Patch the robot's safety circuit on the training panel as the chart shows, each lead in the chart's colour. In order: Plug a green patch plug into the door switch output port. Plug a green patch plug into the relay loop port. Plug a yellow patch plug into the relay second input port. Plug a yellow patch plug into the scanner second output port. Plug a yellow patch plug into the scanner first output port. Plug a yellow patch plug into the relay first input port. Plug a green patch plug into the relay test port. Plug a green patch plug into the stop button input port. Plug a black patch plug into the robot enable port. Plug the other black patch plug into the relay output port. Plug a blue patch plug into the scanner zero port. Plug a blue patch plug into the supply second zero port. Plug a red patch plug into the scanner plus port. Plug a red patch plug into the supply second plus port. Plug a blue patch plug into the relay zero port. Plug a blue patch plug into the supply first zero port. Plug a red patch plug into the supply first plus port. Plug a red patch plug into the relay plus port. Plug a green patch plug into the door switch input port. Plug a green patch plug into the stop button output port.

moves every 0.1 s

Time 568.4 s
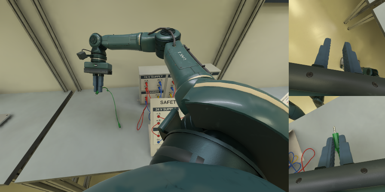C540 R447574348488583446402500521010e522527352 L375560194466590527562500579025e423546120 E448540

R491444507495532502500e525481498
R493444506493531503500e526486498
R494441506491531505500e528490498
R496440505489530508500e531491497
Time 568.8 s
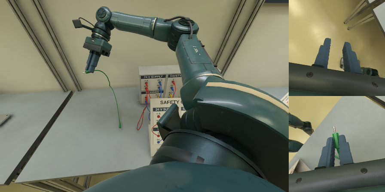C540 R444549350458575449422499563010e533520351 L375560194466590527562500579025e423546120 E448540

R497439506489530510500e532493496
R497439507490529511500e531493494
R497438507492529512500e529493493
R498438508493530513500e528493492
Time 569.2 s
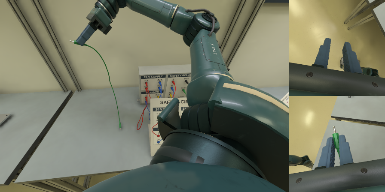C540 R443522353427559465456500590010e547517349 L375560194466590527562500579025e423546120 E448540

R499438509495530514500e526492491
R500438509496530515500e522490490
R502438509498529515500e518487489
R504438510499529515500
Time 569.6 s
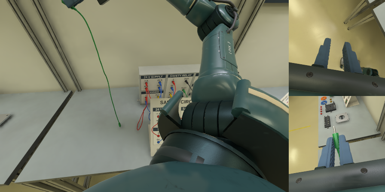C540 R444495357408539499499499600010e556513344 L375560194466590527562500579025e423546120 E448540

R505436509501527515500e506484490
R506435508503525515500e498486493
R508433507504522515500e492486495
R509432506504520516500e488483495
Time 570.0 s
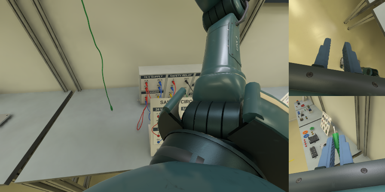C540 R447467360407518533533499594010e556506341 L375560194466590527562500579025e423546120 E448540

R509432506506518515500e486480493
R510431505507517515500e482479492
R510430504508516514500
R510432503509516513500
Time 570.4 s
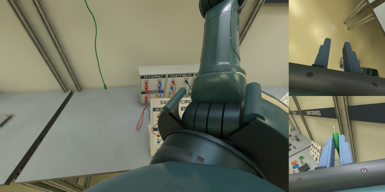C540 R451437362417495555555499583010e549497337 L375560194466590527562500579025e423546120 E448540

R511438502509515512500e478478487
R510447501508513510500e480482487
R508463502506509507500e487486489
R507477501504506504500
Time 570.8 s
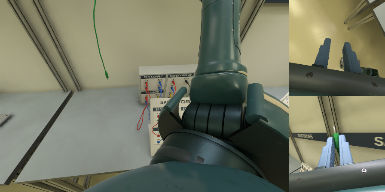C540 R456417363429479567568500573010e541488332 L375560194466590527562500579025e423546120 E448540

R506490501502503502500
R505497500
R503500500
R502500500
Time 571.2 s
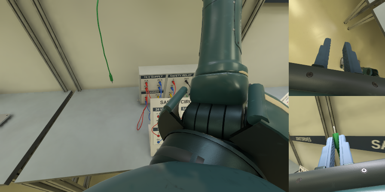C540 R457415363430477568570500572010e541487331 L375560194466590527562500579025e423546120 E448540

hold
hold
hold
hold
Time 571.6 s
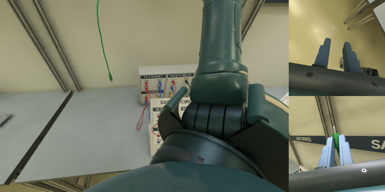C540 R458415363430477568569500572010e541487331 L375560194466590527562500579025e423546120 E448540

hold
R501501500
hold
hold
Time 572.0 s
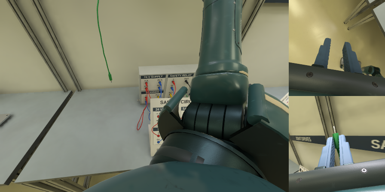C540 R458416363430477568569500572010e542488331 L375560194466590527562500579025e423546120 E448540

hold
hold
B499498495
B495491481
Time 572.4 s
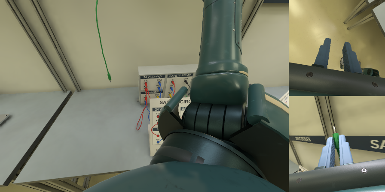C540 R458416362430477568570499572010e541488331 L375560194466590527562499579025e424546119 E448540

B491483463
B488478449
B487476445
B488479451
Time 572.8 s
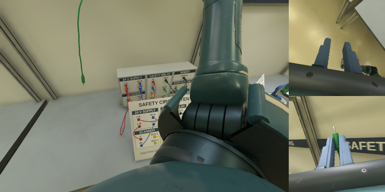C540 R458416363430477568569500572010e538488331 L375559194466590527562500579025e423546117 E448540

B491485466
B496493484
B498494487
B496488474
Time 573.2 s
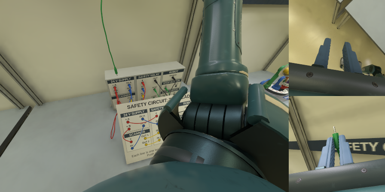C540 R458416362430477568569499572010e541488332 L375560194466590527562499579025e424546119 E448540

B493480456
B492475445
B492474445
B493479456
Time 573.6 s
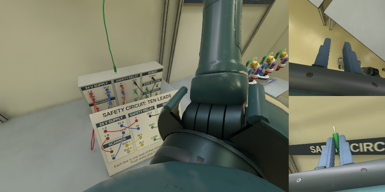C540 R458416363430477568569500572010e538488330 L375559194466590527562500579025e423546117 E448540

B495488474
B498494487
B500492484
B499485468
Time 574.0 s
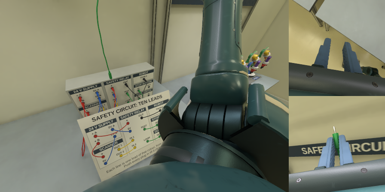C540 R457415362430477568570499572010e541488332 L375560194466590527562499579025e424546119 E448540

B498478453
B497474447
B497475450
B498480461
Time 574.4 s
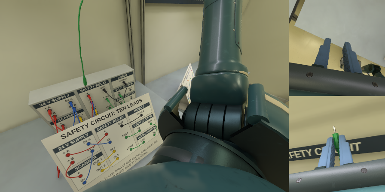C540 R458416363430477568569500572010e539488330 L375559194466590527562500579025e423546117 E448540

B499489478
B500495488
B501492481
B502483464
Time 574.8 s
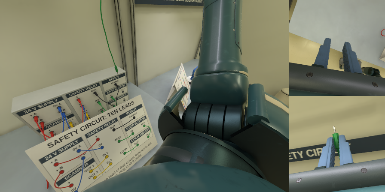C540 R457415362430477568570499572010e540488332 L375560194466590527562499579025e425546119 E448540

B503476450
B503473446
B502476451
B501483465
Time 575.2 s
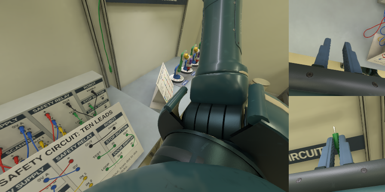C540 R458416363430477568569500572010e539488330 L375559194466590527562500579025e423546117 E448540

B501492484
hold
hold
hold
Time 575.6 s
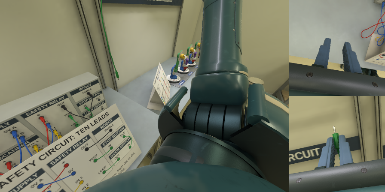C540 R458416362430477568569499572010e542488331 L375560194466590527562500579025e423546120 E448540

hold
hold
hold
hold
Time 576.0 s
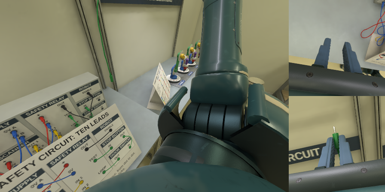C540 R458416363430477568569500572010e542488331 L375560194466590527562500579025e423546120 E448540

hold
hold
hold
E505500
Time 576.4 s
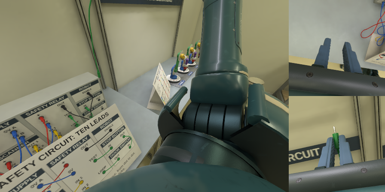C540 R458416363430477568570500572010e542488331 L375560194466590527562500579025e423546120 E448540

E526500
E558500
E591500
E613500
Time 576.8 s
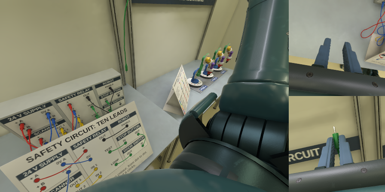C540 R493416369449477583585500552010e566488318 L370560227474590535580500560025e398546143 E463540

E617500
E602500
E570500
hold
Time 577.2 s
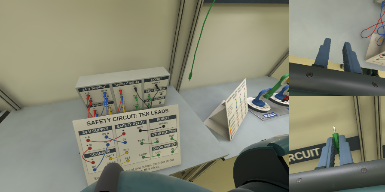C540 R550416361487477596599500514010e596488285 L380560280490590542597500524025e373546192 E486540

hold
hold
hold
hold
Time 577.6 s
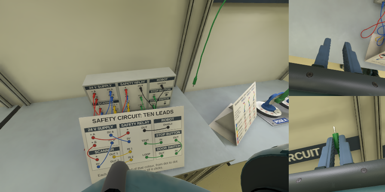C540 R554416360490477597599500511010e598488282 L382560283491590543598500521025e372546196 E488540

hold
hold
hold
hold
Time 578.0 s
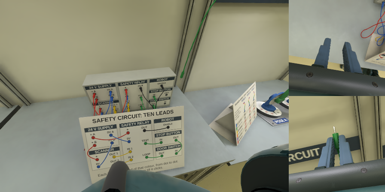C540 R554416360490477597599500511010e598488282 L382560283491590543598500521025e372546196 E488540

hold
hold
hold
hold
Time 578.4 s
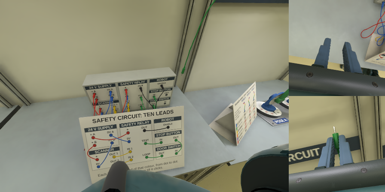C540 R554416360490477597599500511010e598488282 L382560283491590543598500521025e372546196 E488540

hold
hold
hold
hold
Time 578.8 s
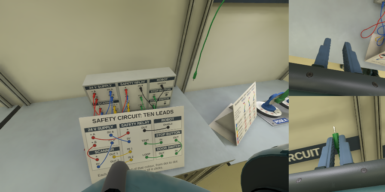C540 R554416360490477597599500511010e598488282 L382560283491590543598500521025e372546196 E488540

hold
hold
hold
hold
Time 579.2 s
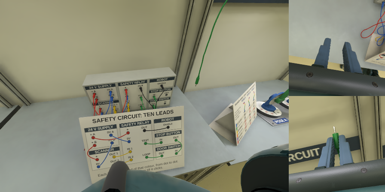C540 R554416360490477597599500511010e598488282 L382560283491590543598500521025e372546196 E488540

hold
hold
hold
hold
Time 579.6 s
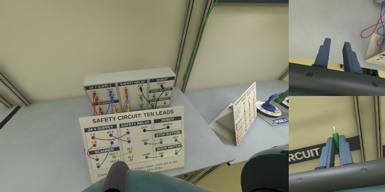C540 R554416360490477597599500511010e598488282 L382560283491590543598500521025e372546196 E488540

hold
hold
hold
hold
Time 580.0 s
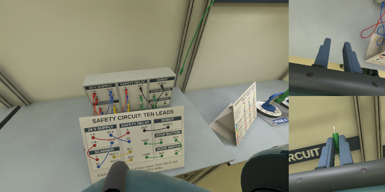C540 R554416360490477597599500511010e598488282 L382560283491590543598500521025e372546196 E488540

hold
hold
hold
hold
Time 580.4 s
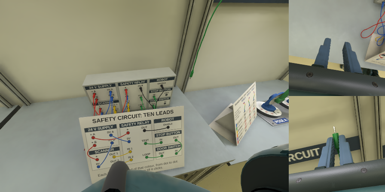C540 R554416360490477597599500511010e598488282 L382560283491590543598500521025e372546196 E488540

hold
hold
hold
hold
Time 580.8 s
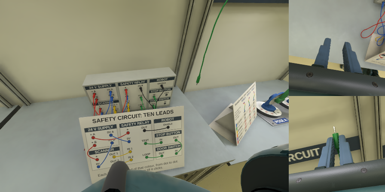C540 R554416360490477597599500511010e598488282 L382560283491590543598500521025e372546196 E488540

hold
hold
hold
hold
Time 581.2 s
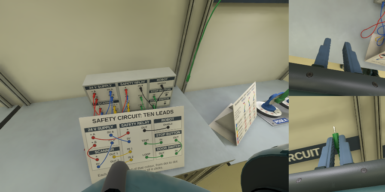C540 R554416360490477597599500511010e598488282 L382560283491590543598500521025e372546196 E488540

hold
hold
hold
hold
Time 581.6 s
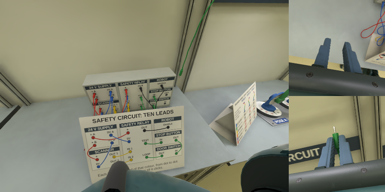C540 R554416360490477597599500511010e598488282 L382560283491590543598500521025e372546196 E488540

hold
hold
hold
hold
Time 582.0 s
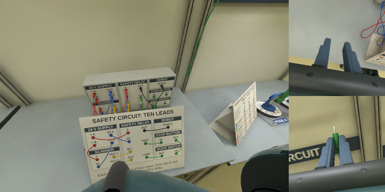C540 R554416360490477597599500511010e598488282 L382560283491590543598500521025e372546196 E488540

R502500503
R504500506
R506500509
R507501512
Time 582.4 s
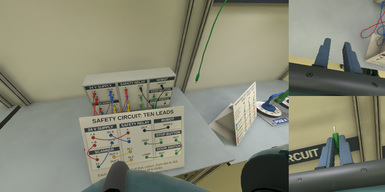C540 R556416362490477597599499511010e598488282 L382560283491590543598500521025e372546196 E488540

R508505515
R510511517499501500500
R513521520497502500500
R514531523496503500500
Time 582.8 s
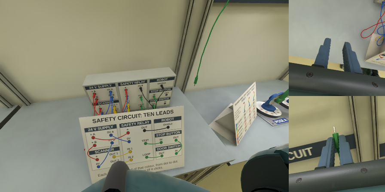C540 R561422370491480598600500509010e599491285 L382560283491590543598500521025e372546196 E488540

R515540525495503500500e514516504
R515545527495503500500e515518503
R516547528494503500500e514519505
R516548529493503500500e512518506
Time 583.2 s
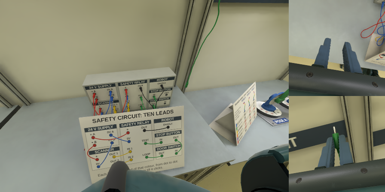C540 R567442382496488599600500504010e605499287 L382559283491590543598500521025e372546196 E488540

R516551528492502500500e511518505
R515555527491501499500e511519504
R514560524488500499500e511520503
R512563520487498500500e512520502
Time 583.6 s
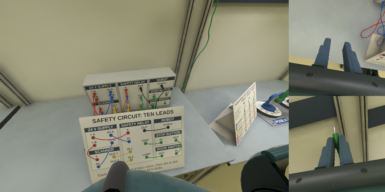C540 R573466393497503600600500503010e610507289 L382560283491590543598500521025e372546196 E488540

R511565515486497500500e513520499
R509565510485497499500e512519497
R507563504485497499500e511517496
R506561499486497499500
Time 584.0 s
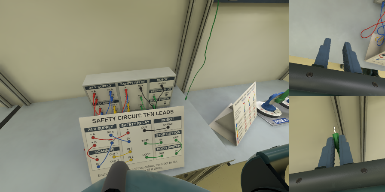C540 R577494397493524597600500508010e615515288 L382560283491590543598500521025e372546196 E488540

R505559494486497499500
R504557490486497499500
R503556487486497498500
R503556483486497498500e511514489
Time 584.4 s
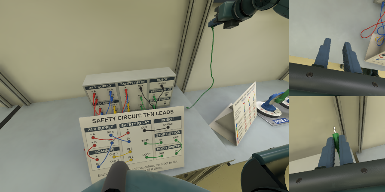C540 R579518392489543590599500512010e620523285 L382560283491590543598500521025e372546196 E488540

R503555479487497498500e512514486
R502553475488497499500
R502553472488497499500
R502552470488498498500
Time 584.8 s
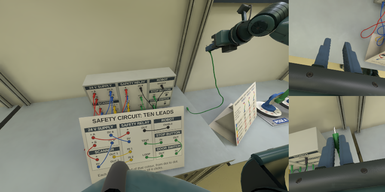C540 R580542381487558580599500516010e626530279 L382560283491590543598500521025e372546196 E488540

R501550469489498498500
R501549468489497498500
R500550467490497498500
R499550468490497498500
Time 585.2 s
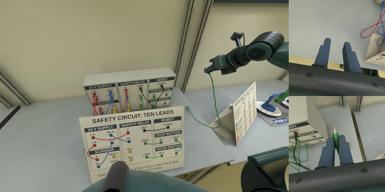C540 R580563368486570570598500520010e630538271 L382560283491590543598500521025e372546196 E488540

R495551472490497498500
R491552478490497498500
R486553485491496498500
R482554490492496499500
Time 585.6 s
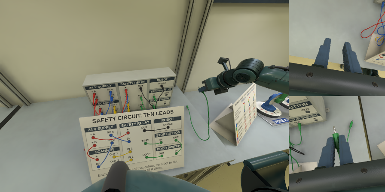C540 R575586359485579559597500525010e631542268 L382560283491590543598500521025e372546196 E488540

R479554495493496499500
R477553499493497500500
R472551507493499504500e483494537
R468548515493501507500e477494544
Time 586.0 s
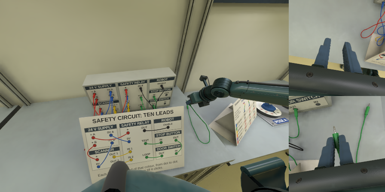C540 R564609361481585550596506528010e626540280 L382560283491590543598500521025e372546196 E488540

R464545523493502510500
R461543529494503512500
R462540531495504512500
R467537529496504511500
